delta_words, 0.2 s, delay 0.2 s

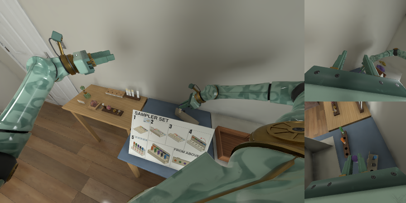R 197 503 463, -57 78 26, 42 1 91, 15. L -175 161 425, 85 -3 53, 53 -5 -85, 50. Base. Head -28 45. Camera 697, 0 71 71, 100 0 0

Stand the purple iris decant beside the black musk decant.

R right 78 down 13 away 29 cw 10 close 6 L right 0 B500500500 E500500
